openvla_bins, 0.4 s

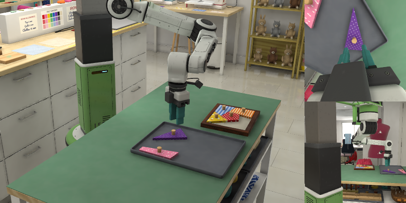R 93 66 1489, 0 92 39, -51 -34 79, 36. Base. Camera 711, 1 -92 -38

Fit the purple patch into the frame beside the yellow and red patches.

122 138 129 128 130 128 98 128 128 128
